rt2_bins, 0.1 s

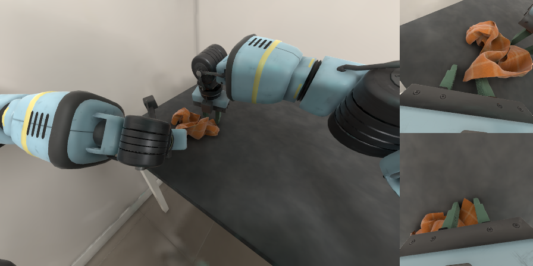R 662 3 15, 23 -8 -97, -33 -94 0, 34. L 539 126 18, 70 8 -71, 12 -99 1, 43. Base. Head 6 43. Camera 254 8 318, 73 7 -68, 10 -100 0

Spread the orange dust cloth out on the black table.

0 128 128 128 128 128 128 186 128 128 128 128 128 128 174 128 128 128 128 128
